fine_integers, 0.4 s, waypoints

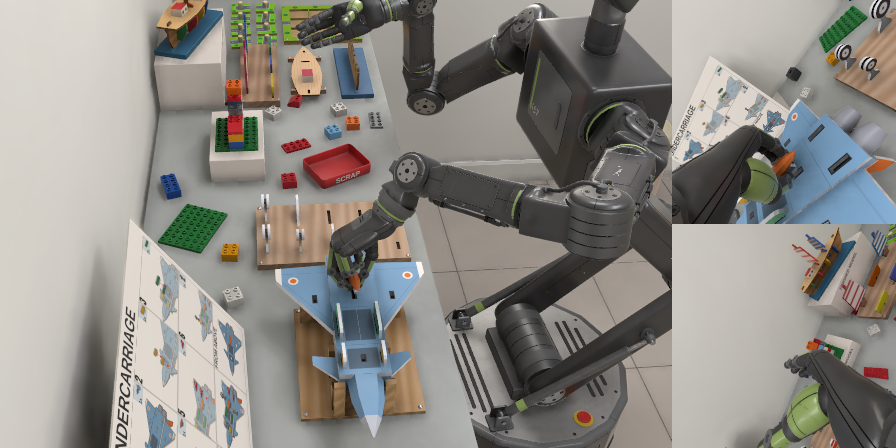R 506 -231 345, 73 68 2, 63 -66 -40, 96, tips 15 -12 123, 21 106 124, 4 106 125, -13 107 122, -28 104 102. L 532 282 127, 1 27 -96, -99 10 2, 2, tips 15 -40 123, 23 -57 124, 6 -56 124, -10 -43 56, -22 -42 51. Base. Camera 743 1230 1081, -14 -75 -65, -99 17 2
50646,-23137,34454,-17467,-2986,-15140,9600,1493,-1203,12307,2112,10565,12424,394,10633,12532,-1255,10668,12163,-2815,10436,10223,53243,28187,12722,-19667,21813,2916,162,1508,-3986,12285,2292,-5742,12431,629,-5554,12430,-1032,-4316,5580,-2208,-4221,5067,0,0,0

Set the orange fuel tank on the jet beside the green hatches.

50697,-23134,34429,-17483,-2986,-15130,9600,1492,-1200,12307,2112,10562,12425,393,10631,12533,-1256,10666,12164,-2815,10434,10224,53231,28101,12584,-19319,22120,2417,0,1601,-4594,12083,2284,-5369,12327,608,-5246,12304,-1069,-4268,5559,-2167,-4220,5056,-2,-22,1
